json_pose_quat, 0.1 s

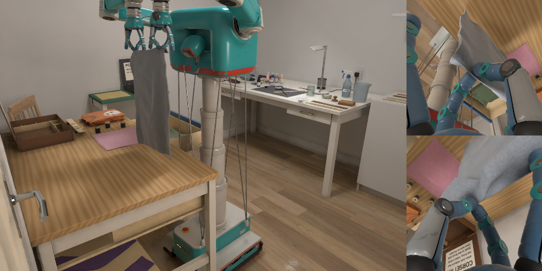R 378 -80 1282, 8 -1 -100, 100 -1 8, 0, tips 0 -6 122, 76 0 121, 0 4 122, -76 0 122. L 387 132 1294, 7 -1 -100, 100 -2 7, 0, tips 0 8 120, 75 0 122, 0 -6 118, -76 0 122. Base. Camera 1066 1123 1383, -62 -70 -35, -74 67 -2
{"right": {"position": [0.378, -0.080, 1.282], "rotation": [0.030, 0.711, 0.702, 0.026], "gripper": 0.000, "thumb": [0.000, -0.006, 0.122], "index": [0.076, 0.000, 0.121], "middle": [0.000, 0.004, 0.122], "ring": [-0.076, 0.000, 0.122]}, "left": {"position": [0.387, 0.132, 1.294], "rotation": [0.027, 0.714, 0.700, 0.020], "gripper": 0.000, "thumb": [0.000, 0.008, 0.120], "index": [0.075, 0.000, 0.122], "middle": [0.000, -0.006, 0.118], "ring": [-0.076, 0.000, 0.122]}, "base": [0.000, 0.000, 0.000]}

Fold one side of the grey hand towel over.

{"right": {"position": [0.348, -0.077, 1.280], "rotation": [0.029, 0.711, 0.702, 0.025], "thumb": [0.000, 0.017, 0.105], "middle": [0.000, -0.027, 0.093]}, "left": {"position": [0.360, 0.135, 1.293], "rotation": [0.027, 0.714, 0.700, 0.019], "thumb": [0.000, -0.009, 0.108], "index": [0.076, 0.000, 0.121], "middle": [0.000, 0.017, 0.099], "ring": [-0.075, 0.000, 0.122]}}
